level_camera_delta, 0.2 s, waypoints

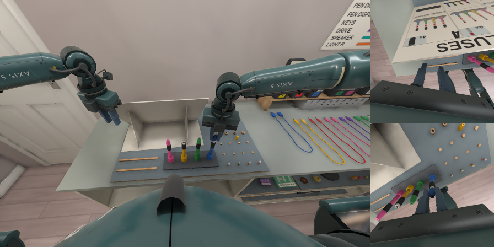R 113 374 294, 0 100 0, 98 0 -19, 16. L -271 323 332, -1 100 1, 96 1 -29, 28. Base. Head -4 46. Camera 556, 0 71 70, 100 0 0

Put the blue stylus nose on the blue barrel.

R500506500500501501485 L500500500500501499500 E501500
